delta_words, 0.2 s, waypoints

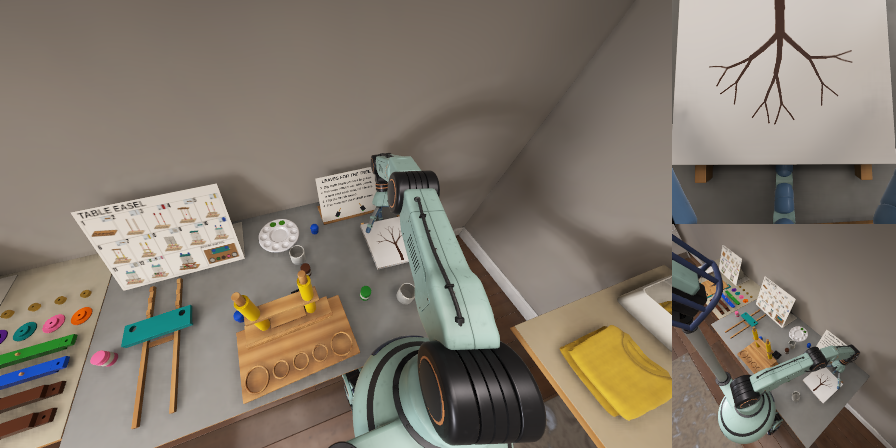R 208 746 565, 14 84 -53, -94 27 19, 142, tips 0 -112 126, 98 56 127, -35 20 147. Base. Head -17 53. Camera 1562, 0 79 61, 100 0 0

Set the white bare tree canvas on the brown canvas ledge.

R right 1 up 1 near 3 tipnear 2t500500500i500500500m502499500 B500500500 E500500
